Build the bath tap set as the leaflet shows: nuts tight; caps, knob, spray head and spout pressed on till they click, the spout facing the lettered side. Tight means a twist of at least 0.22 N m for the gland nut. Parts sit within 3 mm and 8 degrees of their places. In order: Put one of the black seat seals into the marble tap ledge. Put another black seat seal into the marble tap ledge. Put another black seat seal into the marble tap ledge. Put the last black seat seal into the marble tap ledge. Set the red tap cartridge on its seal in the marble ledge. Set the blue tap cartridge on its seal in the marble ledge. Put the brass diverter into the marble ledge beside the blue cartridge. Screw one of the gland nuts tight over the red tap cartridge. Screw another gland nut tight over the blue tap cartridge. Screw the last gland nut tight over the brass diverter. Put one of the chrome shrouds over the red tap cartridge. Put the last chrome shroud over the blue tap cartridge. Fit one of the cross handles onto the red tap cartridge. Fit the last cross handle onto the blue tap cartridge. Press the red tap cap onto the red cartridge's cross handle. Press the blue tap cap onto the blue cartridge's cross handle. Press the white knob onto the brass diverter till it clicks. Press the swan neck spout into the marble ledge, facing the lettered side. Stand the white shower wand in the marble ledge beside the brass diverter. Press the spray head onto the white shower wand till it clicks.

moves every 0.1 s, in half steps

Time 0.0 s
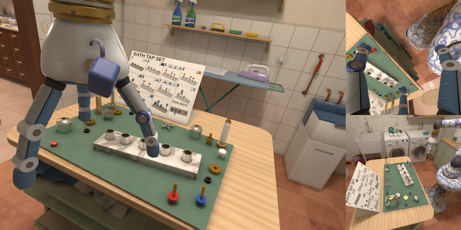C526 R477539306501600500400501503142t500418647i571541647m429541647e428479241

hold
Re489492507
Re475480519
Re466474527
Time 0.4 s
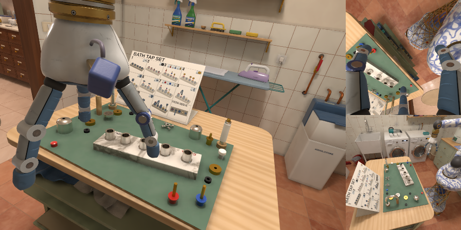C526 R477539306501600500400501503142t500418647i571541647m429541647e426477242

hold
hold
hold
B501500499
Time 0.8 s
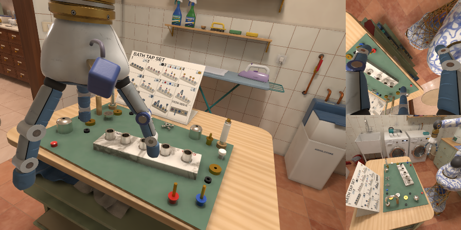C526 R477539306501600500400501503142t500418647i571541647m429541647e423475245

B505497490
B514493476
B523488460
B530484446
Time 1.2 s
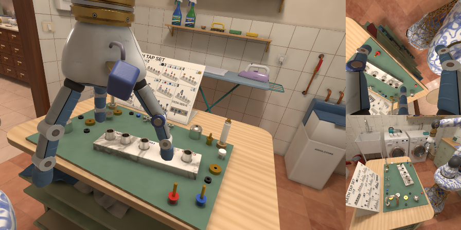C526 R483539307501600500401501511142t500418647i571541647m429541647e424475249

B535480436
B538478430
B540478427
B538479431
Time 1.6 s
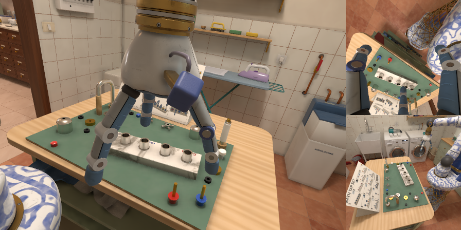C526 R499539305501600500405501531142t500418647i571541647m429541647e429475260

B535481437
B528485450
B520489463
B511494480
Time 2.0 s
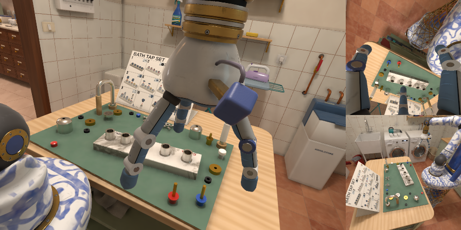C526 R509539303501600499410501543142t500418647i571541647m429541647e435475268

hold
hold
hold
hold
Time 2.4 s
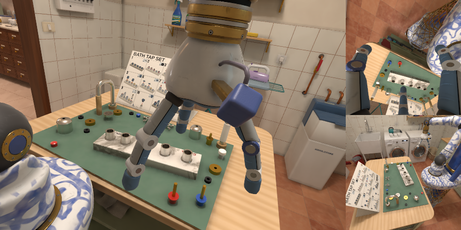C526 R510539303501600499410501543142t500418647i571541647m429541647e435475268

R508512515t500501500i499500500m501500500
R515524530t500506502i492496503m508496503
R522534543500498500500t500502500i498499500m502499500
R525536546t500506499i495497499m505497499
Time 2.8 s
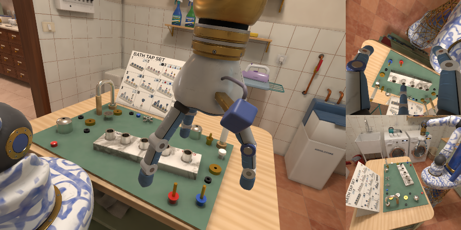C526 R513544309500600499409501543139t500422647i566539648m434539648e440473272

R525536546500498500500t500509499i493496498m507496498
R525536546t500510499i492495499m508495499
R524536548501498498500t500509500i491494500m509494500
R524536548501496498500t500507500i490494500m510494500
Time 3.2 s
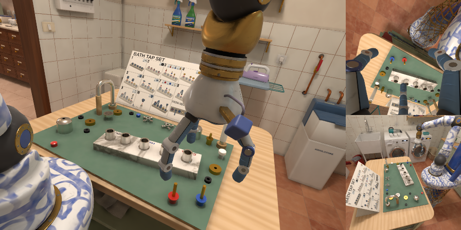C526 R517551318500600499409501542119t500432647i558534647m442534647e448470279

R525538546t500506500i490494500m510494500
R525538546501498498500t500506500i490495500m510495500
R525536546501496498500t500507500i496498500m504498500
R525536546t500507500i495497500m505497500
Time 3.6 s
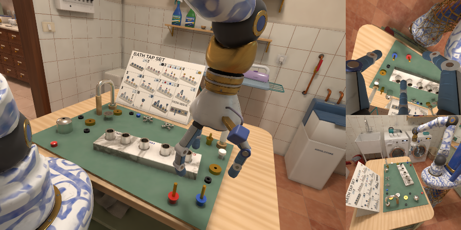C526 R523560329500600499408501539096t500442647i547527647m453527647e458470285

R525536546t500508500i496497500m504497500
R526536549501498498500t500508500i494496500m506496500
R524536548501496498500t500509500i491495500m509495500
R525536546501496498500t500508500i490494500m510494500
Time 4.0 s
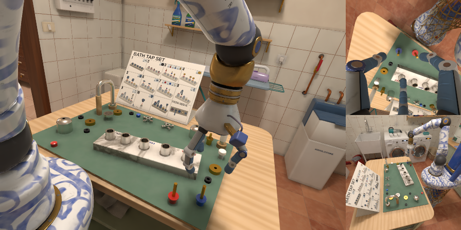C526 R527567338500600499407501537081t500450647i541524647m459524647e470474288

R525536546501496498500t500511500i490494500m511494500
R525538546t500512500i490494500m510494500
R525536546501498498500t500512500i494497500m505497500
R523536545501498498500t500512500i494497500m506497500
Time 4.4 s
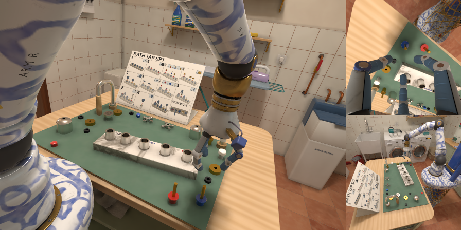C526 R533575348501600499406501535052t500466647i530517647m470517647e482480292

R523538545501498498500t500511500i495497500m505497500
R525538546501498498500t500505500i495497500e544528531
R523540545t500504500i495497500m505497500e542528533
R522540543501498498500t500503499i497498499m503498499e541530530
